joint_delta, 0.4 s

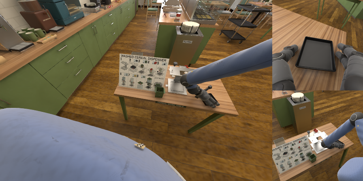R joints 105 0 -146 100 -80 -25 -35, 840 -205 26, 55 -61 -57, -70 -71 10, 128, tips 0 -76 177, 15 74 178, -15 74 178. Torso joints 635. Base. Camera 119 42 685, 50 37 -78, 59 -81 0

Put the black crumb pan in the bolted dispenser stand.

R500500500501500499501475t500512500i500487500m500486500 B500500500
